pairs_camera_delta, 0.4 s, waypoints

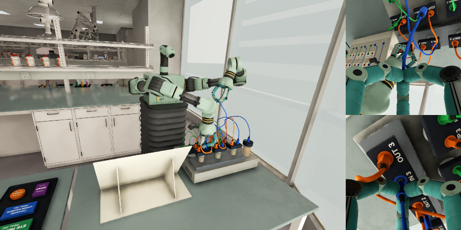R 186 174 948, 2 92 40, 59 -33 73, 7, tips 0 -14 133, 8 5 133, -11 5 133. L 266 -77 995, -39 92 8, 74 26 62, 0, tips 0 8 133, 7 -4 133, -6 -4 134. Base. Camera 658, 4 -94 -33

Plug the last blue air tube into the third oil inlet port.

R: position x=+0 y=+6 z=+2 rotation rx=+0.1 ry=+0.1 rz=-0.1 grip=-7 thumb thumb_x=+0 thumb_y=+16 thumb_z=-12 index index_x=-21 index_y=-12 index_z=-19 middle middle_x=+21 middle_y=-10 middle_z=-18 | L: position x=+1 y=+1 z=+0 rotation rx=+0.0 ry=+0.0 rz=-0.2 grip=+14 thumb thumb_x=+0 thumb_y=-17 thumb_z=-14 index index_x=-21 index_y=+12 index_z=-22 middle middle_x=+22 middle_y=+14 middle_z=-23 | base forward=+0 left=+0 turn_left=+0.0
